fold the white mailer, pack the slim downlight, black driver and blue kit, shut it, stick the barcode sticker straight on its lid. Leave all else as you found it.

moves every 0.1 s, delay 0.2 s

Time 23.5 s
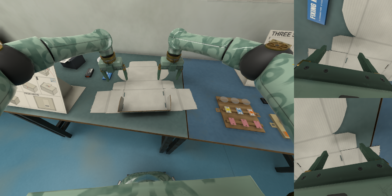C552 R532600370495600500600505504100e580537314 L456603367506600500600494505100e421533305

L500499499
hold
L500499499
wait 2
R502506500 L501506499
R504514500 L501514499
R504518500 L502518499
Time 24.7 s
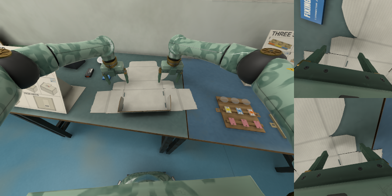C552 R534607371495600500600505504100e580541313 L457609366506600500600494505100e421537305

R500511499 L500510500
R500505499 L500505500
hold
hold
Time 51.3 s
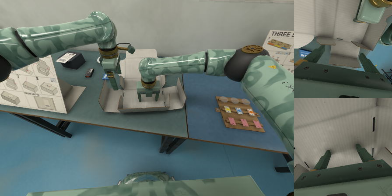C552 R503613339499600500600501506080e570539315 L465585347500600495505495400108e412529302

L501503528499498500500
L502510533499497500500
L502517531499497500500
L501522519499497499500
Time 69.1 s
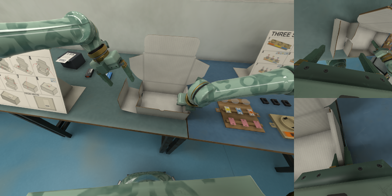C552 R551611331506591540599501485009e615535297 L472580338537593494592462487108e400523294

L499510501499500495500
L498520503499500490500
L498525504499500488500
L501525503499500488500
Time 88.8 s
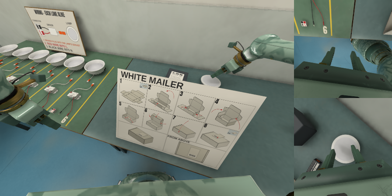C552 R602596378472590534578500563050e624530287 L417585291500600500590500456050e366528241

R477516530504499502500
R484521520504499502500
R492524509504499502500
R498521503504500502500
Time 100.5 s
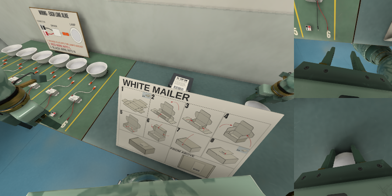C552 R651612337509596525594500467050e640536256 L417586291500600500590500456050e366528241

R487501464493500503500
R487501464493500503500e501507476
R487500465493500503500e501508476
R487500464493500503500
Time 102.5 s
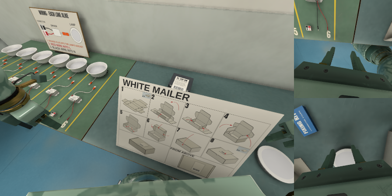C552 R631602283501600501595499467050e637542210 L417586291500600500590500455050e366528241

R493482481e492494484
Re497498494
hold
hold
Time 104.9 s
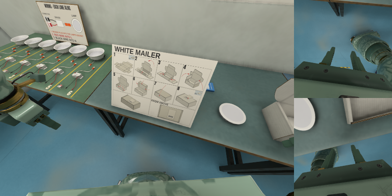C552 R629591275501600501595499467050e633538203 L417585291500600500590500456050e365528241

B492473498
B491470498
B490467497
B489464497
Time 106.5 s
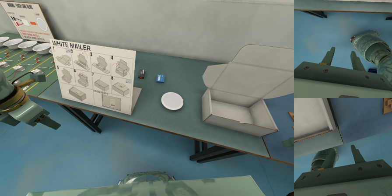C552 R629591275501600501595499467050e631538203 L417585291500600500590500456050e363528242

B484450496
B485451496
B485452495
B485454495
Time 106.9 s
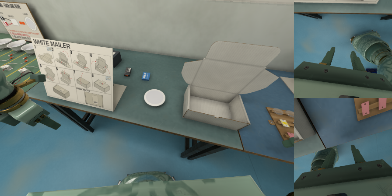C552 R629591275501600501595499467050e631538203 L417585291500600500590500456050e363528242

B486456496
B487458497
B488460497
B489463497
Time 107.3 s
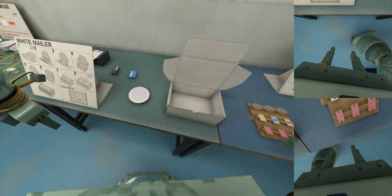C552 R629591275501600501595499467050e631538203 L417585291500600500590500456050e363528242

B489466497
B490470497
B491472497
B493476498
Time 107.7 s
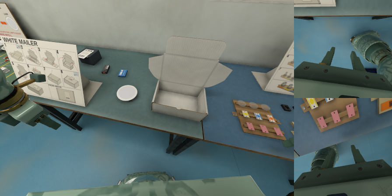C552 R629591275501600501595500467050e632538203 L417585291500600500590500456050e364528241

B494479498
B495483498
B496488499
B497491499
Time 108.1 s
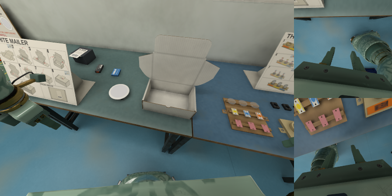C552 R629591275501600501595500467050e632538202 L417585291500600500590500456050e365528241

hold
hold
hold
hold
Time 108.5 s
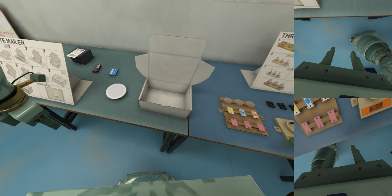C552 R629592275501600501595500467050e633538202 L417585291500600500590500456050e365528241

hold
R492490511501495500517 L505499508500505499517
R483480524501491501534 L509500516500510499533
R477475532501489501500e514492537 L510500521501513499500
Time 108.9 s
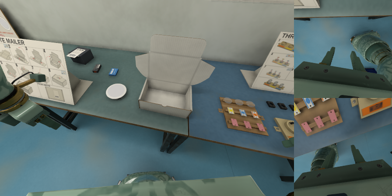C552 R628591275501600501595500468050e633538202 L417585291500600500589500455050e366528241

R475472535501489501516e514493543 L511500521501513498520
R474470536502489500500e513495545 L511499519501512498500
R473469536502489500500e510495549 L511499519501512498500
R473470536501489501500e507496551 L511500519501513498500
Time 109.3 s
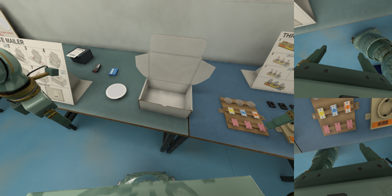C552 R618579289500600502599501484100e639534216 L422585300502600500579498439100e368523250

R471474536501489501500e503499554 L510500519501513499500
R464481533502489501500 L510499519501512499500
R457490528502489501500 L511499519501512498500
R452500522501489501500 L511499520501512498500
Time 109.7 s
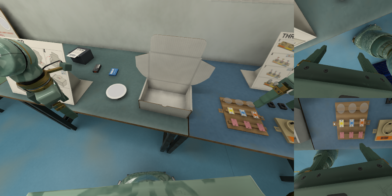C552 R606568304499600504600501500100e642533238 L426585308504600500566498425100e372520259

R450507518501489501500 L510500519501512498500
R450510516502489501500 L510500519501512498500
R449511515502489501500 L511499519501512498500
R449511515502489501500 L511499519501513499500
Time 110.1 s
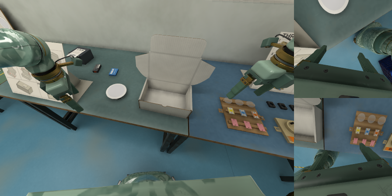C552 R585568313497600505599502517100e639533260 L430585317507600500552496414100e376519267

R450511516502489501500 L510499519501513499500
R450511516502488501500 L510499519501512498500
R450511515502489502500 L510500519501512498500
R449511515502489502500 L511499519501512498500e513500516
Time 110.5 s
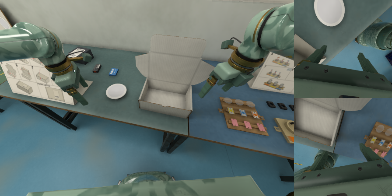C552 R563573320495600507594502533100e629535280 L435585325509600499534496406100e381520274

R449511516502489501500 L511499518501512499500e513499515
R450511516502489501500 L511499519501512499500e513502515
R450511516502489501500 L510500519501512498500e514502515
R450511516502489501500 L511499519501512498500e514503514
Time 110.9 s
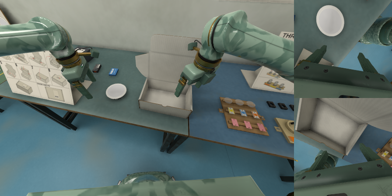C552 R541577326493599507587502548100e614539297 L439585334511599498516496401100e386519281

R449511515502488501500 L511499519501513498500
R450512515502488501500 L509501519501513499500
R451512516503489501500 L508502519501512499500
R450511516503489501500e453516511 L507503519501512498500
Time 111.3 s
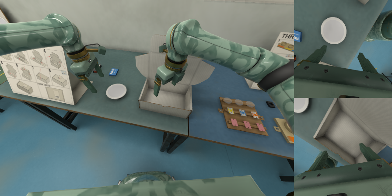C552 R519582333491599507578502563100e595544308 L443585343513599496497496400100e392522288

R450511516502489501500e451517508 L505504519502512498500
R450511516502489501500e450514504 L502507520502512499500
R450511516502489501500 L500509520501512499500
R451511516503489502500 L498510518501512498500
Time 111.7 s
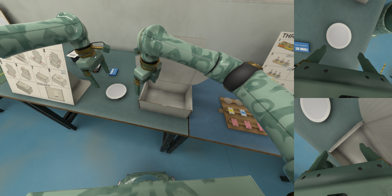C552 R498587339489599507567502575100e574549313 L446587351514599495479498402100e399525293

R452511516503489502500 L496511516501512498500
R460509514503489501500 L494511516501512499500
R470506510502490501500 L495511516501511499500
R485503506502494501500 L497507510501507500500
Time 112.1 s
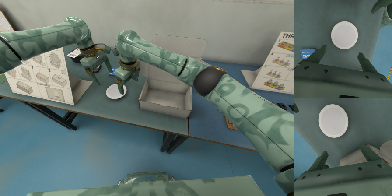C552 R477591345486599507553501585100e552553312 L444592359515598492461499408100e405530298

hold
R501500501 L500499499501500500500
L500499499
R500502500 L500501499
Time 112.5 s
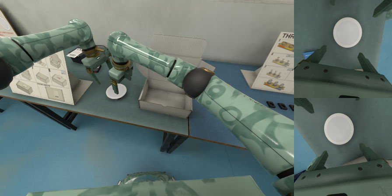C552 R471592347485599508547500588100e542552310 L443595362515598491453499412100e409534300

R499511500 L499511497
R497522499 L497521495
R496527499 L496527495
R496527499501499500500 L498527496501500500500
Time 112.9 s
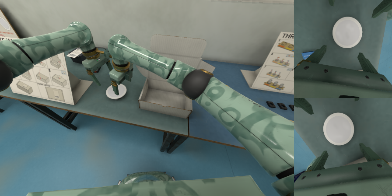C552 R470596348485599508547500588100e542554310 L443598361515598492454500411100e408535300

R498525500 L501526496e499511499
R498524500 L502524497e501510500
R498519500 L501518499e502509500
R499513500 L501513499e501507500
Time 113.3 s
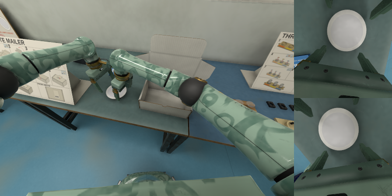C552 R469608348485598508546500589100e540560308 L442610360515599492453500412100e407541299

R500506500 L501506499e501503500
hold
hold
R500499499500500500460 L500499500500500499460
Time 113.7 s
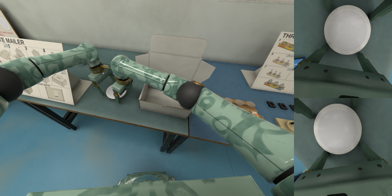C552 R468613348485598508546500589100e539562306 L442614359515599492453500412100e408543299

R500499499500500500460 L500499500500500499460
R500499500500500500475 L500499500500500500476
R499498502
hold
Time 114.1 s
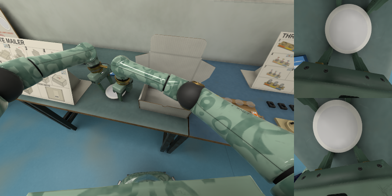C552 R469613347485599508546500589061e540562306 L441614360515599493454501411060e408543299

hold
L505500496
hold
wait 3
R497491501 L505493496
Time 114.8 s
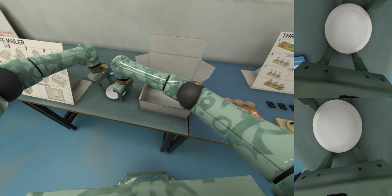C552 R469613347485599508546500589059e540562306 L441614360515599493455501411059e408543299

R497483501 L505485496
R498472501 L505474496
R498464502 L505465496
R498457502501500501500 L505459495499500499500
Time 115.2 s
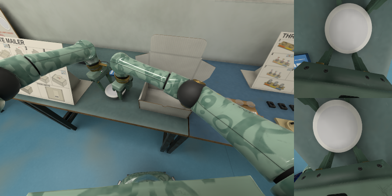C552 R469609347486599508546500589059e540561307 L441610360515599493455501411059e407542299

R500455502501499501500 L507457494499499499500
R510460500501498501500 L516461490499499498500e499476499
R521468496500498501500 L528469487498499498500
R533481494500499501500 L540482484498500499500
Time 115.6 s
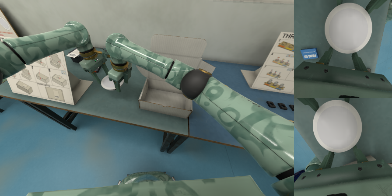C552 R470592347485599508543499590059e541553310 L442593360515599495457501410059e405534298

R540493492500499501500 L547494482498500499500
R542499491500499501500 L549500481498500498500
R542499491500499501500 L549500480499500498500
R542499490500499501500e543507497 L549500480499500498500
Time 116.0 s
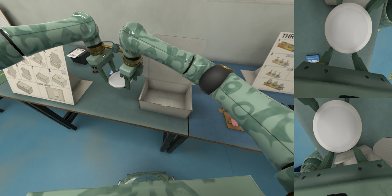C552 R483586344485599507540500592059e556552313 L454587356514599495461501408059e408527299

R543499490500499500500e543507494 L550500480498500498500
R542500491501499500500 L549500480498500498500
R542500491501499500500 L549500480498500498500
R543499490500499501500 L550500479498500498500e529494508
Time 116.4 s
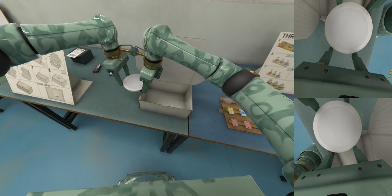C552 R504586339484599506536500593059e575554312 L475588350515599496465501406059e415526302

R543499491500499501500 L550500479498500498500
R543499491500499500500 L549500479498500498500
R542499491500499500500e537502480 L548500479498500498500
R540499491e534503478 L547500480499500498500
